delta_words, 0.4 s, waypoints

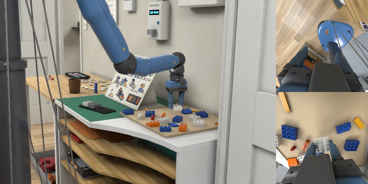R 188 387 1634, 0 100 0, 92 0 40, 46. L -573 352 1534, -2 100 -8, 90 -1 -43, 94. Base. Camera 451, 0 19 98, 100 -1 0

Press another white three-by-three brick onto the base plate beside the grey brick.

R up 9 tipnear 1 close 10 L right 0 tipaway 0 B500500500
